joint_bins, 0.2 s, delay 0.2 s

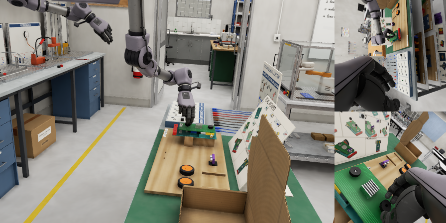R joints 5 -5 64 -29 -98 140, 326 -319 122, 0 1 -100, -70 -71 0, 24, tips 15 26 124, 22 67 125, 5 63 125, -12 43 55, -28 40 51. L joints -22 69 113 -80 41 68, 400 310 431, 65 0 -76, 14 98 11, 24, tips 15 -27 124, 22 -66 125, 5 -67 125, -11 -40 66, -27 -38 59. Torso joints 789. Base. Camera -817 -987 597, 78 54 -31, 58 -81 6

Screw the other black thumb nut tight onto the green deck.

104 128 148 110 177 68 73 128 128 128 128 128 128 128 128 128 128 127 131 128 127 131 128 128 128 128 128 128 66 128 128 128 128 128 128 128 128 128 128 128 128 128 128 128 128 128 128 128
